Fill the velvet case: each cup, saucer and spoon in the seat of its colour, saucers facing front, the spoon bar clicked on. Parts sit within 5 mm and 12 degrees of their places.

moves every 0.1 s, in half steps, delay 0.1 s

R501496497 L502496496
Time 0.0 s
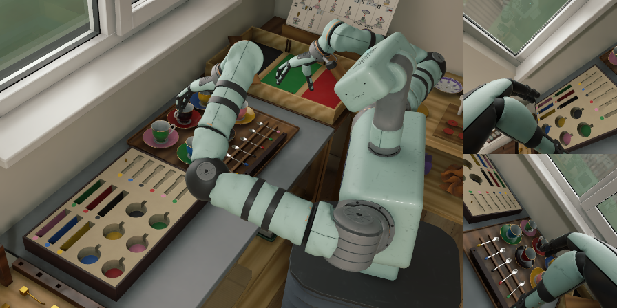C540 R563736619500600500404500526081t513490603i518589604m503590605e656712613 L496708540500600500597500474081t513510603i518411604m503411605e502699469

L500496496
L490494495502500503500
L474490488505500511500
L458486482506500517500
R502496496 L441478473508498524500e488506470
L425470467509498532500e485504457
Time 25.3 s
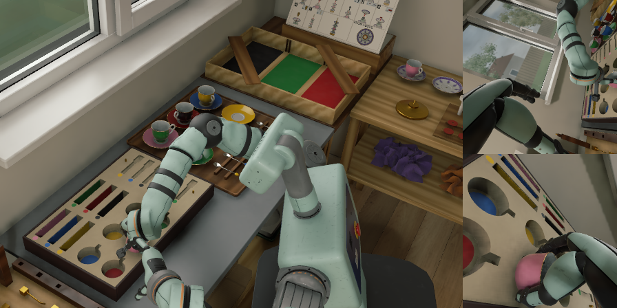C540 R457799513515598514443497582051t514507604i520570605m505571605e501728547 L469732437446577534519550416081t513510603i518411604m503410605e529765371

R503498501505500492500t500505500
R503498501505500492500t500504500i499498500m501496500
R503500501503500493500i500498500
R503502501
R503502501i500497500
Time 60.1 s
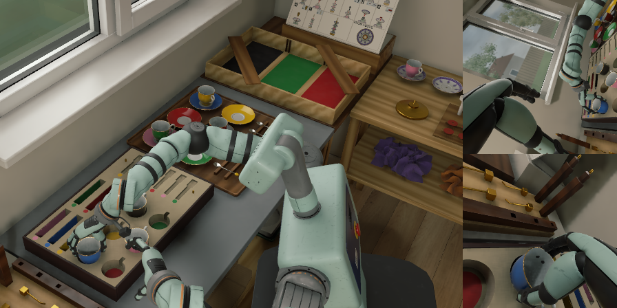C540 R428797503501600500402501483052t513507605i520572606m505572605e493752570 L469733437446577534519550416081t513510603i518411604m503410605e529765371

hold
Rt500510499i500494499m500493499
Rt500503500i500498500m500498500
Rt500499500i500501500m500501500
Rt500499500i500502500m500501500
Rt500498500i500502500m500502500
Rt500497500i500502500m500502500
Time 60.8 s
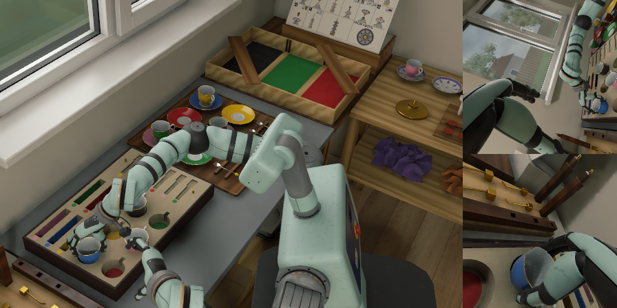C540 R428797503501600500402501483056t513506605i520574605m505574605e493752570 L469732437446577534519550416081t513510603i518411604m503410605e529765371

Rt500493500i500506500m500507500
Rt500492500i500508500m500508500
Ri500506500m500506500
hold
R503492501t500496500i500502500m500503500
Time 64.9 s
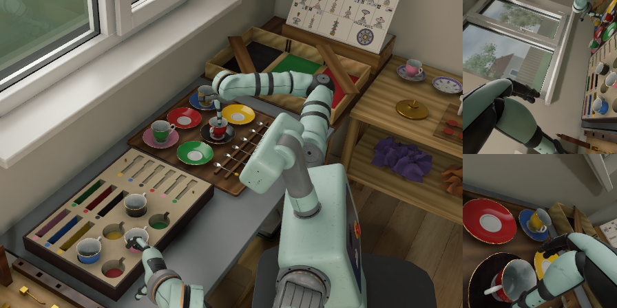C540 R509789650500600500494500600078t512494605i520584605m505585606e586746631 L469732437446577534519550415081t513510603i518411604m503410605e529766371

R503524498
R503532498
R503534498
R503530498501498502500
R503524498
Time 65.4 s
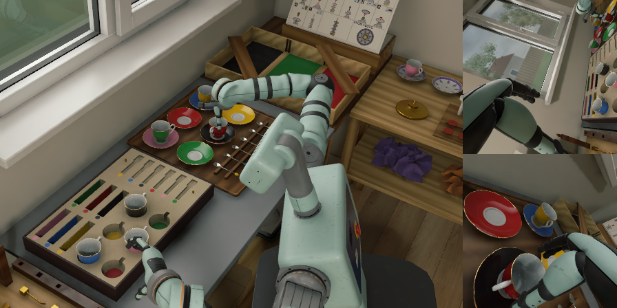C540 R509796650501600500495500600078t512494605i520584605m505585606e585745631 L469732437446577534519550415081t513510603i518411604m503410605e529766371

R503510498
hold
R502498499
Rt500503500i500497500m500497500
Rt500508500i500491500m500492500
Rt500511500i500489500m500489500
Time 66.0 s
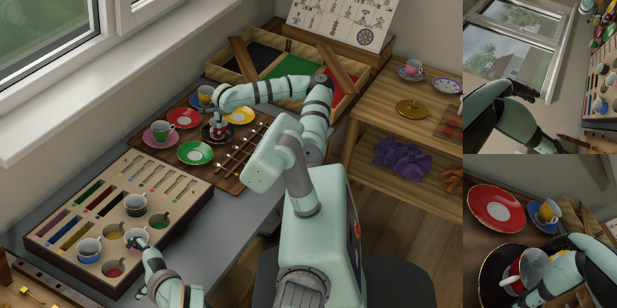C540 R509800650500600500494500600077t513495605i520584606m505584606e586745631 L469732437446577534519550415081t513510603i518411604m503410605e529766371

Rt500510500i500490500m500489500
Rt500501500i499500500m500499500
Rt500506500i500497500m500497499
Rt501512500i499494500m500495499
Rt501516499i500492500m500493499
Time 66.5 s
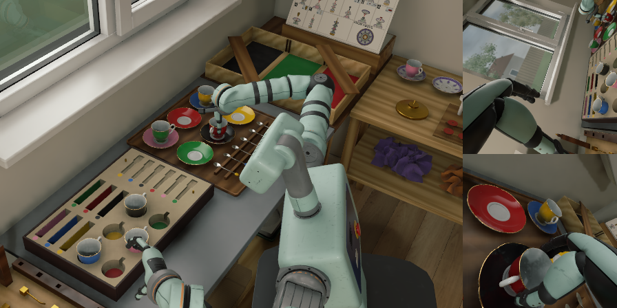C540 R509800650500600500494500600058t513504605i520574606m505574605e586745631 L469732437446577534519550415081t513510603i518411604m503410605e529766371

Ri499491500m500493500
Rt501514499
Rm500493499
Rt500514499
hold
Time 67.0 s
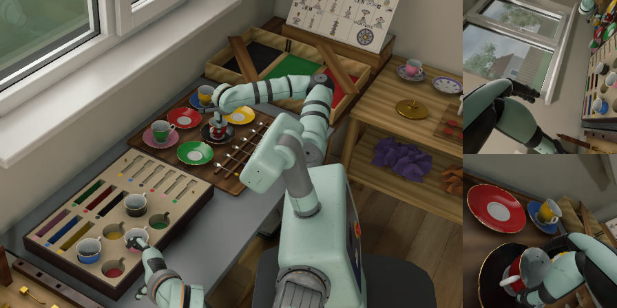C540 R509800650500600500494500600053t513507605i520573606m505572605e586745631 L469732437446577534519550415081t513510603i518411604m503410605e529766371

hold
hold
R502496499
R501496497
hold
hold
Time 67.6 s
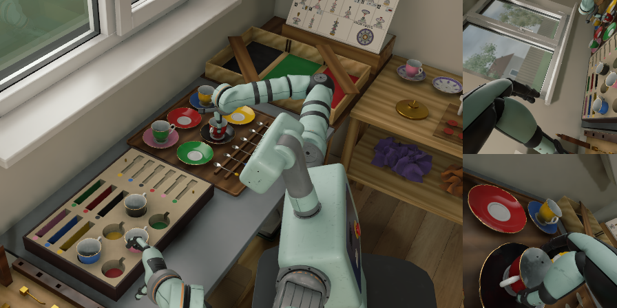C540 R509800649500600500494500600053t512507605i520573606m505572605e585745631 L469732437446577534519550415081t513510603i518411604m503410605e529766371

R502494499
R502480499
R502462499
R499442491500498500500e497504502
R494428480500494500500
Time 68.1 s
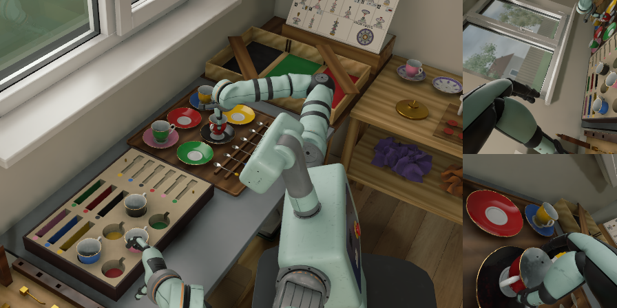C540 R509795649500600500494500600053t512507605i520573606m505572605e586745631 L469732437446577534519550415081t513510603i518411604m503410605e529766371

R482432457500486500500
R472446433499476498500
R465464414499462498500
R461482404500450500500
R461490404500444500500
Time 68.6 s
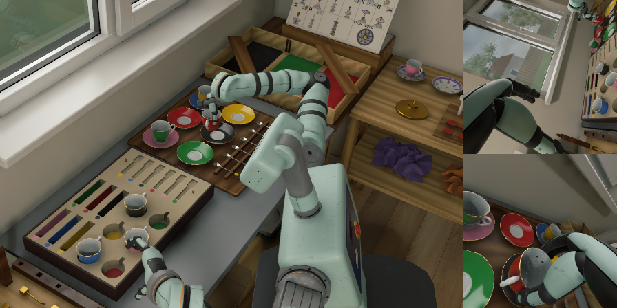C540 R502781632500600500470500596053t512507605i520573606m505572605e582744631 L469732437446577534519550415081t513510603i518411604m503410605e529766371

R464494409498444501500
R465494414498442501500
R465494414497442499500
R465496414497442499500
R465496414498442501500
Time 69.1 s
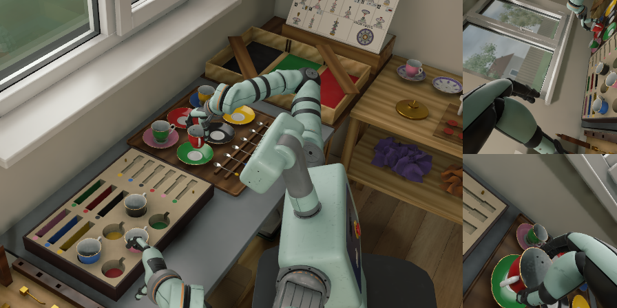C540 R492780608501600501426500567053t512507605i520573606m505572605e574741632 L469732437446577534519550415081t513510603i518411604m503410605e529766371

R465494414498442501500
R465494414498440501500
R465496414498440501500
R466496415498442501500e449480490
R465494414497442502500
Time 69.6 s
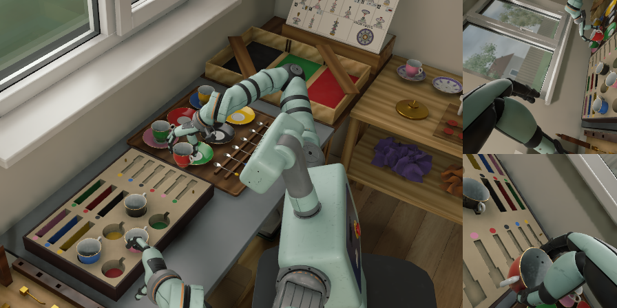C540 R482779584501600501402501518053t512507605i520573606m505572605e562738631 L469732437446577534519550415081t513510603i518411604m503410605e529766371

R465492414497442502500
R466494415498442501500
R466496415498442501500
R465496414498442501500
R465496414498442501500
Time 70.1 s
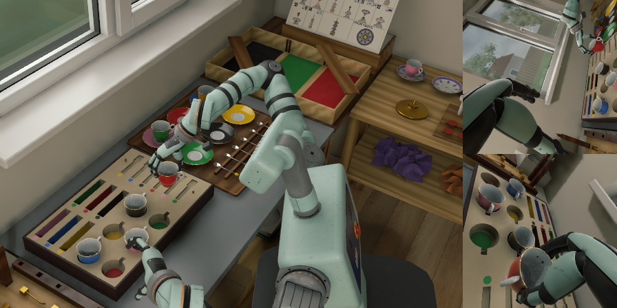C540 R473778560500600501407501464053t512507605i520573606m505572605e545733626 L469732437446577534519550415081t513510603i518411604m503410605e529766371

R465494414496442500500
R466494415497442502500
R466496415498442501500e419510450
R465496414498442501500e417516443
R463496415497442502500e417526436
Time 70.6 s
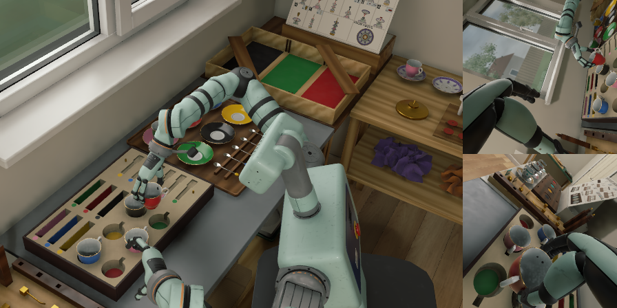C540 R463778537501600501439501420053t512507605i520573606m505572605e524734614 L469732437446577534519550415081t513510603i518411604m503410605e529766371

R464496416497442502500
R463496412498444501500
R461496409498446501500
R459498401498450501500t502514499
R459502398499458503500e440540367
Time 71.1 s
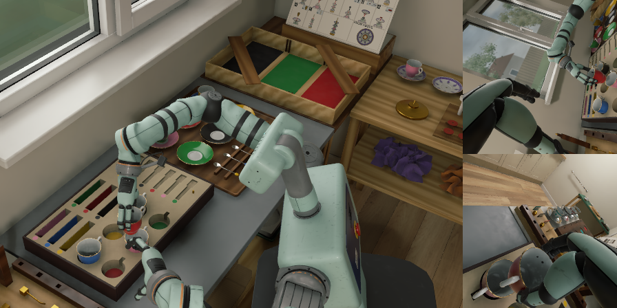C540 R452777512501600500489500401053t512507605i520573606m505572605e503741592 L469733437446577534519550415081t513510603i518411604m503410605e529765371

R465520411499472503500e459552382
R475536433499486503500e473552408
R487540464499496503500e487538449
R494536487499500503500
R500518500
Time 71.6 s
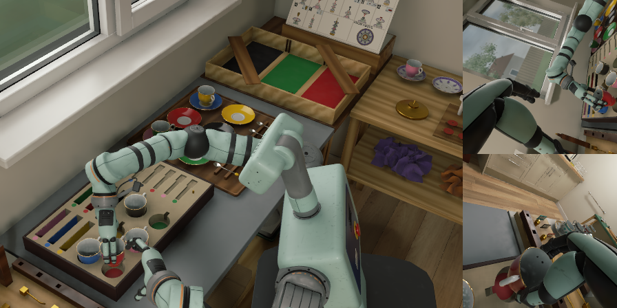C540 R445785493501600500508500400053t513507605i520573606m505572605e493752565 L469733437446577534519550416081t513510603i518411604m503410605e529765371

hold
hold
hold
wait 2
Rt500515499
R505498504
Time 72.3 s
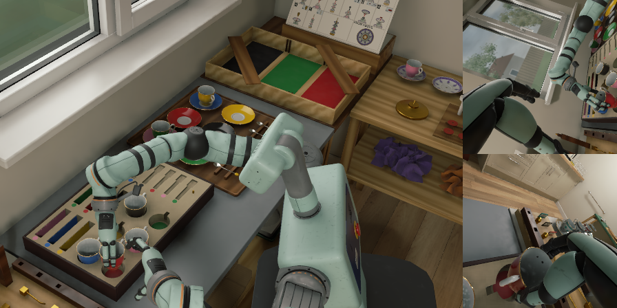C540 R445787493500600500508500400053t513507605i520573606m505572605e493753566 L469732437446577534519550416081t513510603i518411604m503410605e529765371

hold
R502496503
hold
R503498501
R503512501
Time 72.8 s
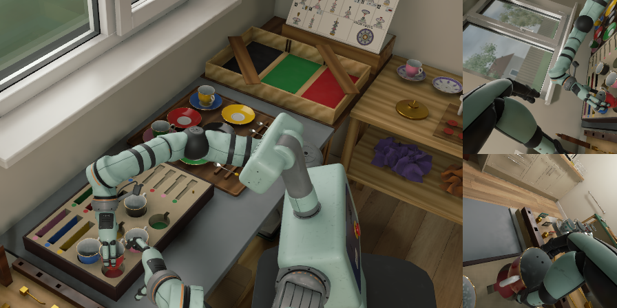C540 R445787493500600500508500400053t513507605i520573606m505572605e493754566 L469732437446577534519550416081t513510603i518411604m503410605e529765371

R501528502
R501534502
R502534503
R504528502
R506518501
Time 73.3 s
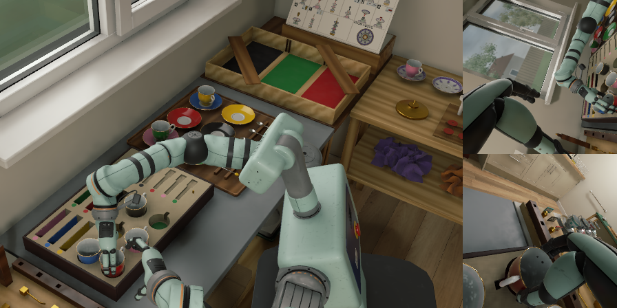C540 R444796493500600500508500400053t513507605i520573606m505572605e492758566 L469733437446577534519550416081t513510603i518411604m503410605e529765371

R503506501
hold
hold
hold
R503498501
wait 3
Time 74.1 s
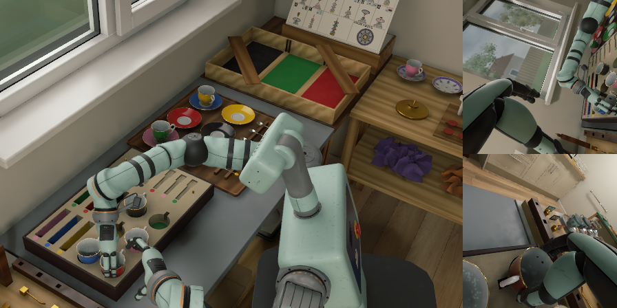C540 R444797493500600500508500400054t512506605i520573606m505572605e492760566 L469732437446577534519550416081t513510603i518411604m503410605e529765371

Rt500509500i500495500m500496500
Rt500501500i500499500m500499500
Rt500499500i500501500m500501500
R502498503t500499500i500502500m500502500
Rt500499500i500503500m500502500
Rt500498500i500503500m500503500
Rt500493500i500507500m500508500
Rt500493500m500508500
hold
